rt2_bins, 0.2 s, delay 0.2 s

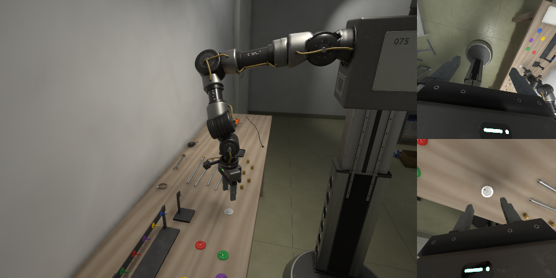R 214 -537 100, 0 0 -100, -80 -60 0, 60. L 455 -48 632, 0 0 -100, 0 -100 0, 110. Camera 987 -377 675, -88 -27 -40, -28 96 -3

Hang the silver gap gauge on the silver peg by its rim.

0 128 129 117 127 129 129 116 128 128 128 128 128 128 0
